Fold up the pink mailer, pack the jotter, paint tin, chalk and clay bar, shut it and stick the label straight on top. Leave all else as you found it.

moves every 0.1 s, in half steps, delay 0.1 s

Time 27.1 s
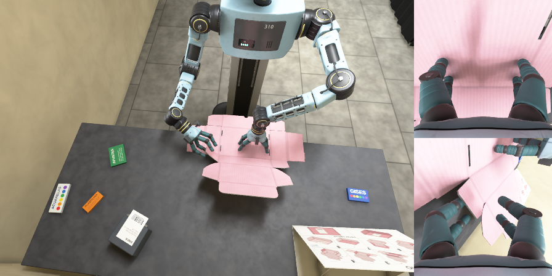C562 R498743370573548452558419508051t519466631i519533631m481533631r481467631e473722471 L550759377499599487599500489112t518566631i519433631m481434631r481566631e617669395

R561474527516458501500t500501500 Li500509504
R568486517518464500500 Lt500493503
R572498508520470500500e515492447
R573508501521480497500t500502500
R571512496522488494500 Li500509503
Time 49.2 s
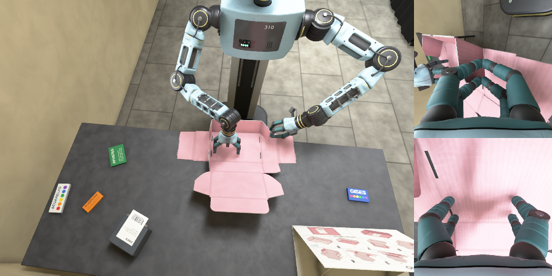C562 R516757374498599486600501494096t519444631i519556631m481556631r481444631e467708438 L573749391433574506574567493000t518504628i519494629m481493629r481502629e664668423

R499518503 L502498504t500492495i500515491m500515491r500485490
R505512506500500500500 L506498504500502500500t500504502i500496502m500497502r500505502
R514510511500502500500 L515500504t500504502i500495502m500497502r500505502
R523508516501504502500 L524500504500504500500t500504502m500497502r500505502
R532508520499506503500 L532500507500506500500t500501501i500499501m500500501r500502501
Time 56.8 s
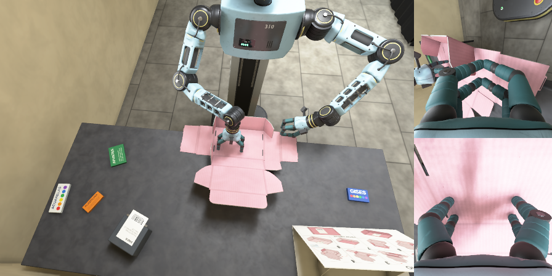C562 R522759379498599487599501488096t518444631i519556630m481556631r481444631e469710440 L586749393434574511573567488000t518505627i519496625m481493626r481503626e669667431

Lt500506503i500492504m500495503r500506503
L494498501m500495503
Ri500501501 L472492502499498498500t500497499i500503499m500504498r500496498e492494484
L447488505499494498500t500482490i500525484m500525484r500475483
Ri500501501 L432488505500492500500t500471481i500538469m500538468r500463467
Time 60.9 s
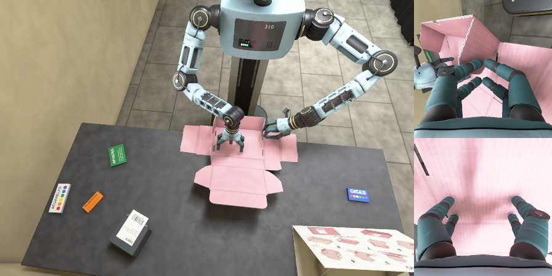C562 R521759379498599487599500488096t519444631i519556631m481556631r481444631e469710440 L566749390434574507574567491004t519510630i519490628m481489629r481507628e659668417

Ri500502500 Lt500480488i500526483m500528482r500473482
Lt500471479i500538467m500539466r500462465
Lt500477484i500531474m500534472r500467471
Lt500484490i500524483m500527480r500474480
Lt500490494i500516489m500519487r500482487
Rt501500501 Lt500496498i500508496m500511494r500490494
Lt500502501i500498500m500501499r500499499
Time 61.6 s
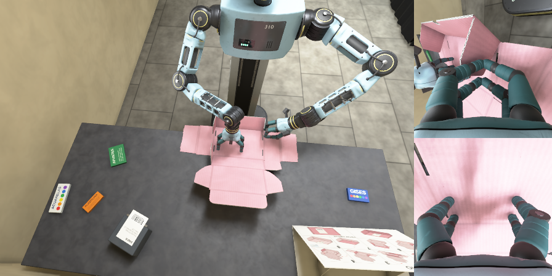C562 R521759379498599487599500488096t519444631i519556631m481556631r481444631e469710440 L566749390434574507574567491000t519506627i519496625m481493627r481503627e659668417

Lt500506503i500492503m500495502r500505502
Ri500502501 Lm500495502r500505502
Lt500495498i500505498m500506497r500494497
Lt500480489i500525484m500526483r500475482
Lt500471479i500538468m500538466r500463465
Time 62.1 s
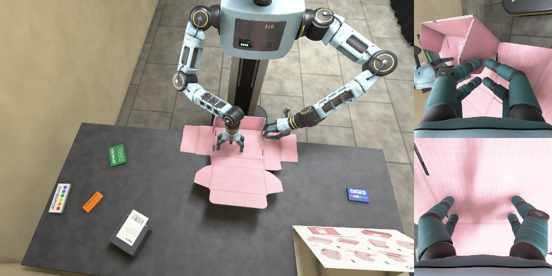C562 R522759379498599487599500488096t519444631i519556631m481556631r481444631e469710440 L566749390434574507574567491000t519507628i519493626m481492627r481505627e659668417

Ri500502500 Lt500477483i500532473m500534471r500467470
Lt500483489i500524482m500527480r500474480
Lt500489494i500517489m500519487r500482487
Lt500495498i500509495m500511494r500490494
L510498498497496504500t500498499i500505497m500507496r500494496
L532494494490488507500t500511502i500490502m500493501r500509502
Rt500501500 L552492489484478512500t500527504i500472505m500474505r500528505
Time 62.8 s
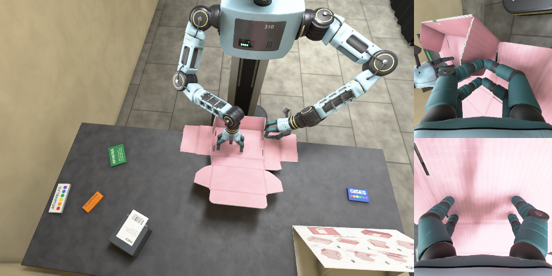C562 R521759379498599487599500488096t519444631i519556631m481556631r481444631e469710440 L567749390433574506573567491000t519507628i519495625m481493626r481504626e660668418

L560490487478474515500t500532504i500465506m500467505r500535505
Ri500502500 L556492478477472517500t500522501i500474503m500475503r500527503
L548494466477474517500t500508500i500488501m500488501r500513501
L541498450475474516500t500500499i500497500m500498500r500503500
L535500433475474516500t500498500i500501500
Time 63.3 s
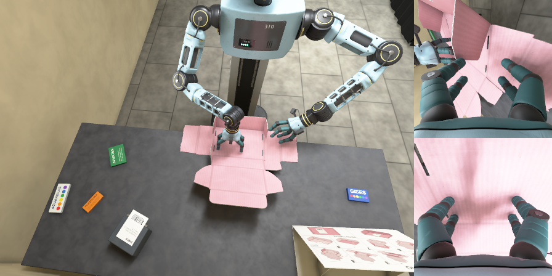C562 R521759379498599487599500488096t519444631i519556631m481556631r481444631e469710440 L578747383425563480565575493059t519538631i519463631m481462632r481537631e669669432

L528502418475474516500t500498500m500502500r500498500
Rt500500501 L522500410475474516500t500498500i500502500
L514500407475474516500t500498500i500502500m500502500r500498500
L507502411478478515500i500502500m500502500e479576516
Ri500502499 L501504413483482510500r500498500e470576507
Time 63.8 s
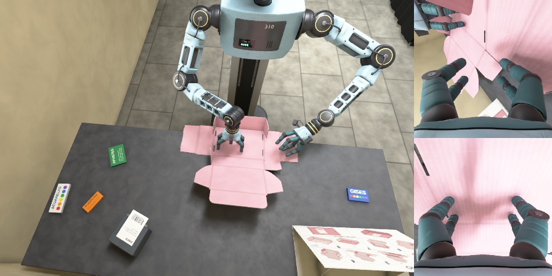C562 R522759379498599487599500488096t518444631i519556631m481556631r481444631e469710440 L582747367424550459558581491055t519535631i519464631m481464632r481536631e669676435

L497508413490488507500t500499500
L493512415t500499500i500501500m500501499
Rt501501500i500502500 L491516420i500501500
L489514434t500499500i500502500m500502500r500499500
L486512456t500499500m500501500
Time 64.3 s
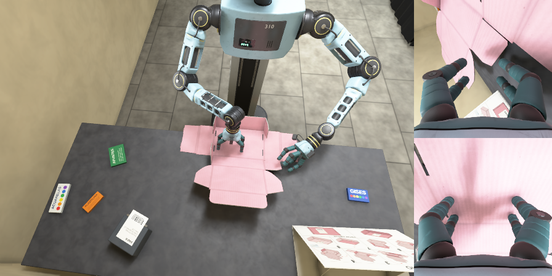C562 R522759379498599487599501488097t519444631i519556630m481556631r481444631e469710440 L581749347424544451555583489052t519534631i519466631m481466631r481534631e660690431

Rt500501500 L477508475i500501500
R497518504 L461506492
L455502508499502498500
Ri500501501 L467496533499508498500
L482486551498516496500
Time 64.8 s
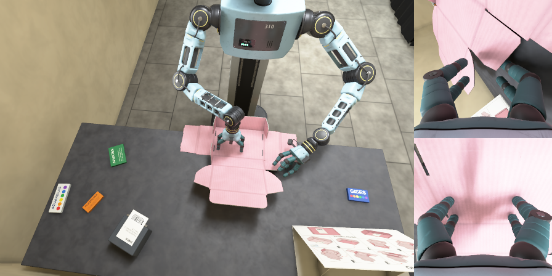C562 R521759379498599487599501488097t519444631i519557630m481556631r481444631e469710440 L575750346424544452555582488051t519533631i519467631m481467631r481534631e656692428

L490476560500522496500
R499518503i500501501 L487466557505528496500
L475456551508534494500e518456487
L464452546511540495500e507458472
Ri500500501 L452456540513542494500t500499500
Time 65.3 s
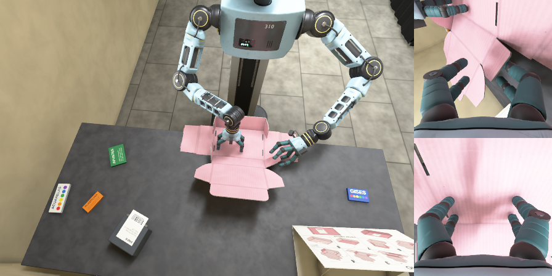C562 R521759379498599487599500488097t519444631i519557631m481556631r481444631e469710440 L572744357419548467555581480052t519534631i519467631m481467631r481534631e661686429

L443470533515542495500
L430490526520538495500t500498499
L425506520522530496500
Ri500500501 L425514513523520498500
L429518509522510501500t500499500
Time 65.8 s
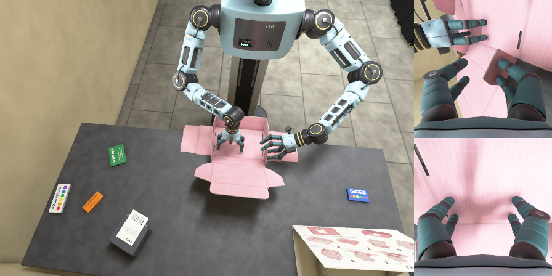C562 R521759379498599487599500488096t519444631i519556631m481556631r481444631e469710440 L559740364415553496552582476050t519533630i519467631m481467631r481534631e655684420

L435524504521504501500t500500501
L444528498515500499500r500499500
L453532493512500497500t500501500
L463532491506498495500
L473532490504498494500e467506480
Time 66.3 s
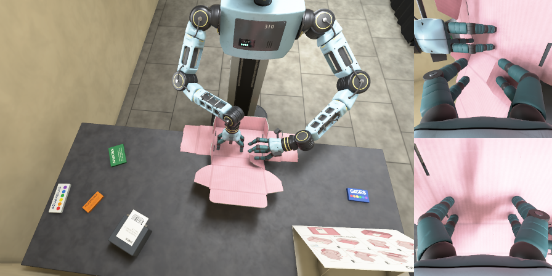C562 R521759379498599487599500488096t519444631i519557631m481556631r481444631e469710440 L547746365416553505552584485050t519533631i519467631m481467631r481533631e644689413

Rt500500501 L483526492
L491516495500500496500
Ri500499501 L504496503497500499500
L523468511495500504500r500502500
L549450515490500507500r500503500
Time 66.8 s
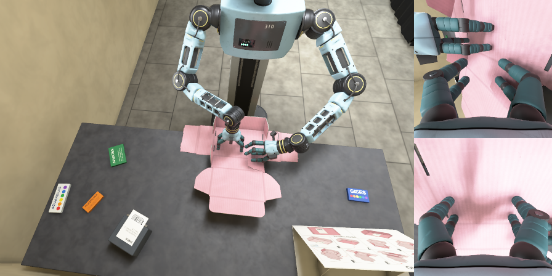C562 R522759379498599487599500488096t518444631i519556631m481556631r481444631e469710440 L545749364417555505554583486051t519533631i519467631m481467631r481531631e640690411

Rt501500500 L576446511483500506500
L584458505481500498500
L574472503487500486500r500501500
L557482504497500475500e536448505
L541488507508498465500r500499500
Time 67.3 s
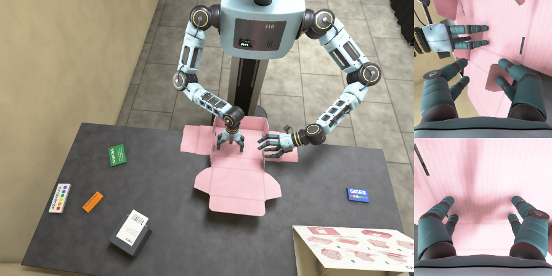C562 R522759379498599487599500488097t519444631i519556631m481556631r481444631e469710440 L559740365418557499556580478051t519533631i519467631m481467631r481534631e653684418

L532490512514496458500
L525492515516496455500
Rt500501500i500499500 L520494519516496455500
L515496522516496455500
L509498520514496460500
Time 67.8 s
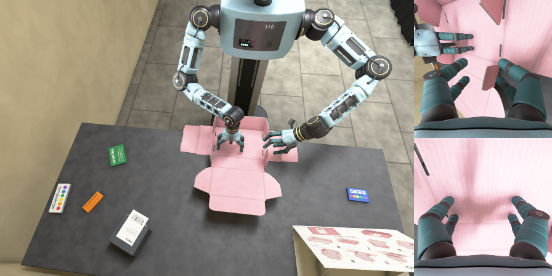C562 R522759379498599487599500488097t519444631i519556631m481556631r481444631e469710440 L566739368438579503578561486051t519533631i519467631m481467631r481533631e656673415

hold
Rt500501501i500499501
hold
hold
hold
L487488495499500485500t500497500i500503500m500503500r500498500
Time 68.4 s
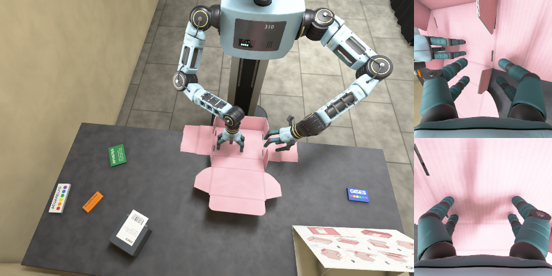C562 R522759379498599487599501488097t519443631i519556631m481556631r481444631e469710440 L568739370450586506586550490051t519533631i519467631m481467631r481533631e653670412

L477478489498500468500t500494500i500509499m500509499r500491499
Ri500499502 L470472483498500454500t500498500i500502500m500502500r500498500
L469476481498500453500t500493499i500511498m500511498r500488498
L473484484499502452500t500501500i500498500m500498500r500502500
L477490489498502453500i500497501e412470449
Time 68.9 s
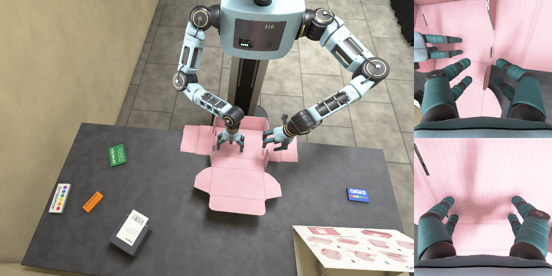C562 R522759379498599487599500488097t519444631i519556631m481556631r481444631e469710440 L563735368473596505595528489037t519527630i519474630m481474630r481525630e641665402

Rt500501500 L483496492497502455500r500506501
L487502495497500461500
L493522499499500474500
L497544499
Ri500498501 L500570500
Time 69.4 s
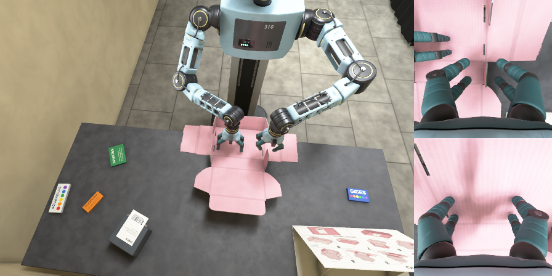C562 R521759379498599487599500488097t519444631i519557632m481556631r481444631e469710440 L561735367499600503599502488044t519530631i519470631m481470631r481530631e629662397

Ri500497500 L502582499
L501564502
L501536502
hold
hold
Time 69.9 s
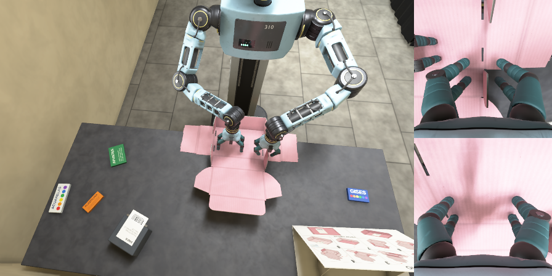C562 R522759379498599487599500488097t519444631i519556631m481556631r481444631e469710440 L561748367501600504599500488044t519530631i519470631m481470631r481530631e626669396

hold
Lt500510500i500490499m500507500r500492500
Rt500502501 Lt500526500i500480499m500511501r500488500
Ri500497502 Lt500520502i500486501m500519495r500481495
Lt500515501i500491501m500519494r500481494
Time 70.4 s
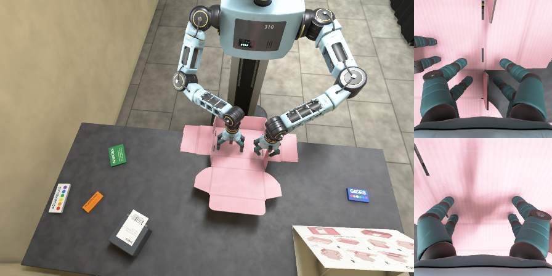C562 R522759379498599487599500488097t519444631i519556630m481556631r481444631e469710440 L561748367501600503599500488063t519541631i519462631m481475631r481525631e626669396

Lt500512500i500495501m500519493r500482493
Lt500513499i500494501m500517491r500483491
Li500494501m500517490r500483490
Li500494500m500516490
Li500493500m500516490r500484490
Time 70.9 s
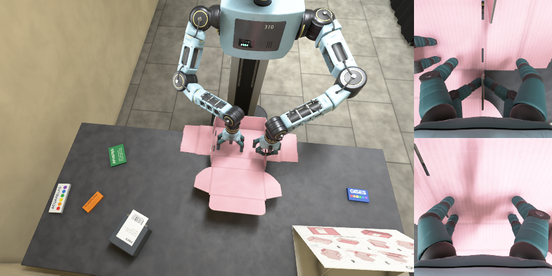C562 R522759379498599487599500488097t518444631i519556631m481556631r481444631e469710440 L561749367501600504599500488100t518565632i519449633m481493625r481507626e626669396

Li500493500
Li500493500
Li500493499
Ri500496502 Li500493499
hold
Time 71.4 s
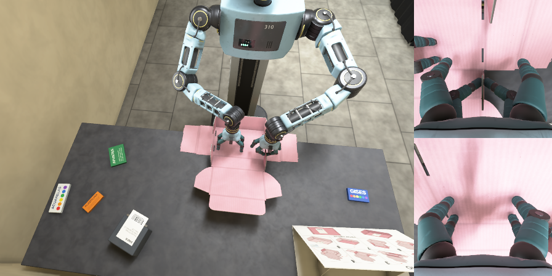C562 R522759379498599487599500488097t518444631i519556631m481556631r481444631e469710440 L561749367501600504599500488112t518566631i519439632m481493625r481507626e626669396

hold
Ri500496501 L499498498
hold
hold
hold
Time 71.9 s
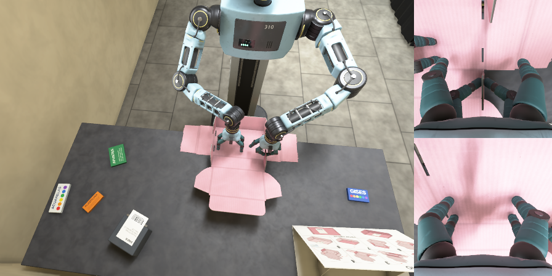C562 R522759379498599487599500488097t518444631i519556631m481556631r481444631e469710440 L561749367501600504599500488112t518566631i519434632m481493625r481507626e626669396

L502500508497500499500
Rt500503501 L502502519494500501500
L503506530492500502500
L503510534492500502500e518494505
L504514536492500502500
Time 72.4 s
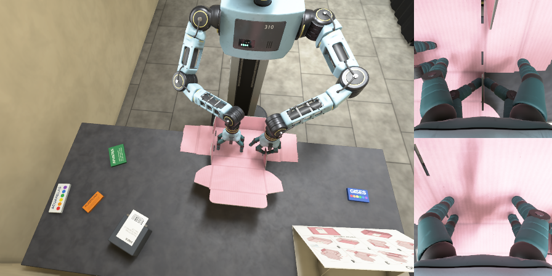C562 R522759379498599487599500488097t518444631i519556631m481556631r481444631e469710440 L562750370500600500599500488112t518566631i519434632m481493625r481507625e628668397

L504518536492500502500
L504524536492500502500
L503528534491500500500
L503532530491500500500
L503536525491500500500
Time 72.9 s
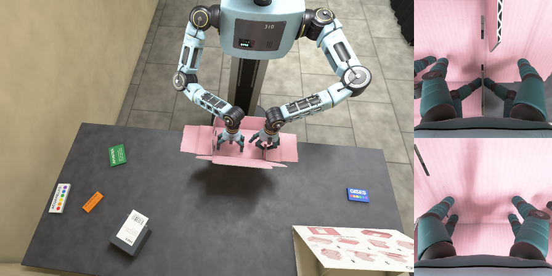C562 R522759379498599487599500488097t518444631i519556631m481556631r481444631e469710440 L563754376499600493599500488112t518566631i519434632m481493625r481507625e631669398

Ri500495502 L502536519
L501534513497500499500
L500528504499500498500
L500524500500500496500
L500518500i500501499
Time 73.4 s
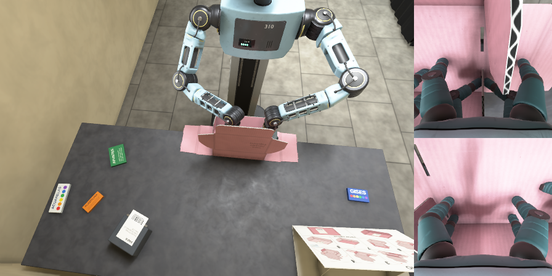C562 R521759379498599487599500488097t518444631i519557631m481556631r481444631e469710440 L563759379499599489599499488112t518567631i519433631m481494625r481507625e631672399

L502516499501500497500i500500499
Rt501503501
Lt500499500i500503501
Li500504502
Rt501503500 Li500506503
Rt500499500i500500499r500499500
Rt500497500i500502500m500503500r500497500
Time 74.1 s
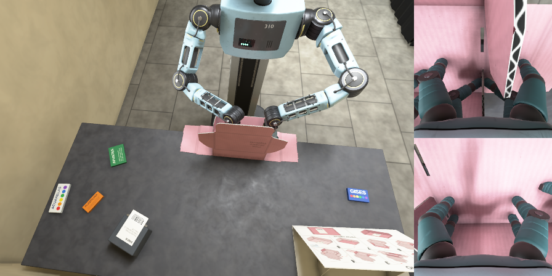C562 R521759379498599487599500488097t519444631i519557631m481556631r481444631e469710440 L563760379499599489599499488112t518567631i519433630m481494625r481507625e631672399

Rt500493500i500506500m500506500r500493500
Rt500491500i500509501m500508500r500492500
Rt500493500i500509500m500507500r500493500
Rt500496500
Ri500505499
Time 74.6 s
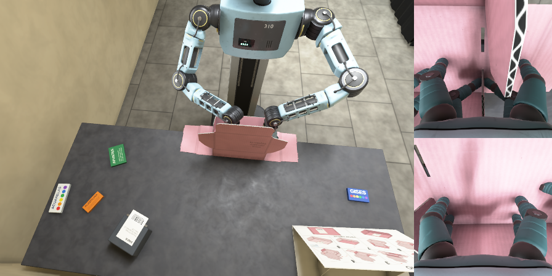C562 R521759379499599487599500488112t518435631i519563631m481565631r481435631e469710440 L563760379499599489599500488112t518567631i519433631m481494625r481507625e631672399

hold
Rt501499500i500504499
R500502500t501511500i500489500m500488500r500512500
R500476500
R499448503500500500500t500512500i500487501r500511500
R495424504501500493500t500511499i500488500m500491499r500511499
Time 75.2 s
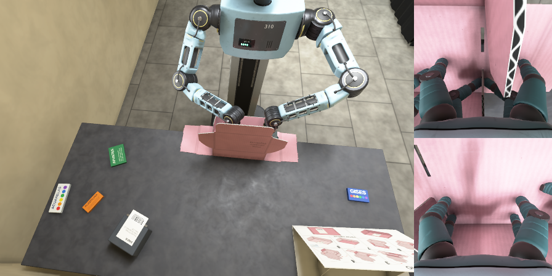C562 R521759379498599487599501488101t519442631i519559631m481558632r481442632e469710440 L563760379499599490599500488112t518567631i519433631m481494625r481507625e631672399

R483410517502498486500t500511499i500489499m500490499r500511499
R464402532505498478500t500512492i500489495m500489497r500511494
R445402548507496472500t500515486i500488488m500489490r500513487
R428412558508496470500t500512486i500485484m500484484r500515484e410478553
R422434561508496465500t500505493i500495492m500494491r500505492e398470570
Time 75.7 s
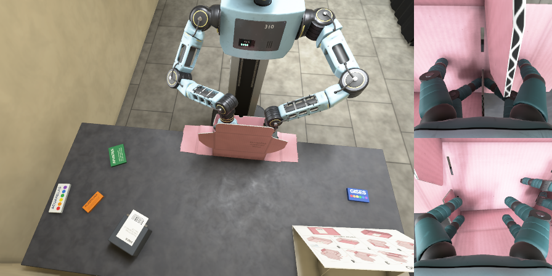C562 R517740383509599488599490489064t519462624i519541627m481543628r481459626e461708442 L563760379499599490599500488112t518567631i519433631m481494625r481507625e631672399

R421462557507498464500t500503496i500495494m500495493r500505494e400468589
R420486551504502461500t500500499i500501500m500501500r500499500
R417502545501504460500t500509497i500486496m500486497r500514496
R415512540498506459500t500501499i500497497m500496496r500502498e440472626
R413516536498506459500t500505498i500492497m500492497r500508497e456470622
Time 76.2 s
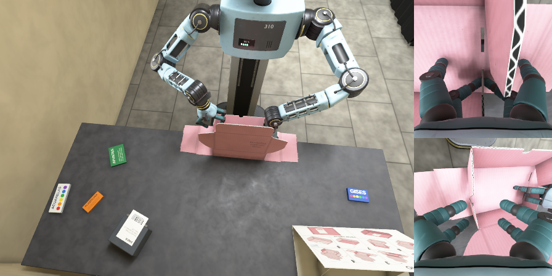C562 R499732396538592490591461488040t519472614i519528616m481529617r481472616e439700468 L563760379499599490599500488112t518567631i519433631m481494625r481507625e631672399

R413522536498506459500t500497500i500503499m500503498r500496499e471474613
R416524537498506459500e486478602
R421528539497506460500i500504500
R432532543497506460500
R443538553497508461500
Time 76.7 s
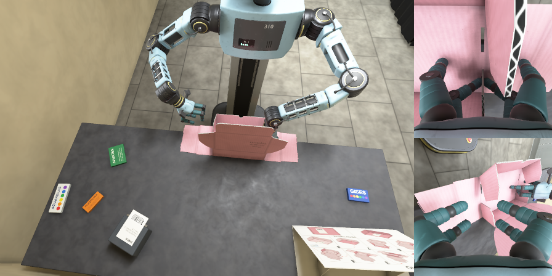C562 R484736404562577486576437486043t519470614i519529614m481530615r481470614e436697486 L563760379499599490599500488112t518567631i519433631m481494625r481507625e631672399

R454546568497510466500
R463558581495512469500
R473572592494512472500
R483586587494512474500
R495596569497510479500
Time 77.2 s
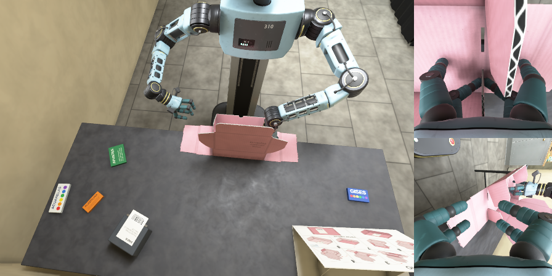C562 R474745418578558478557419485044t519470614i519530614m481531615r481470614e445699504 L563760379499599490599500488112t518567631i519433631m481494625r481507625e631672399

R503606545497506484500
R508612527499504487500
R510614513498502490500
R509612500498502490500
R507606488498502492500
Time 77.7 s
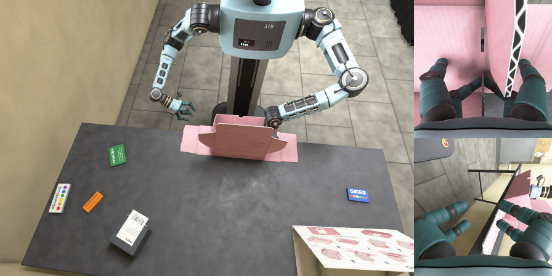C562 R474767428584546472544411486044t519470614i519530614m481531615r481470614e455707506 L563760379499599490599500488112t518567631i519433631m481494625r481507625e631672399

R505600478498500492500
R505580478499500494500
R504548485
hold
hold
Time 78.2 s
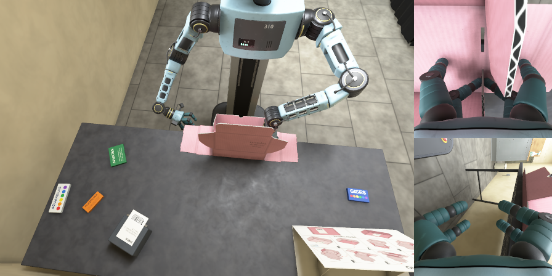C562 R475786425587540471537408487044t519470614i519530614m481531615r481470614e459715490 L563760379499599490599500488112t518567630i519433631m481494625r481507625e631672399

hold
hold
Rt500509509
hold
Rt500509508
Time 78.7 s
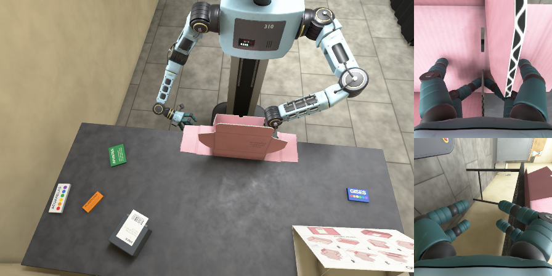C562 R475786425587540471538409487039t518476621i519530614m481531615r481470614e459715490 L563760379499599490599500488112t518567631i519433631m481494625r481507625e631672399

Rt500499508
Rt500494507
Rt500492506
hold
Rt500498501
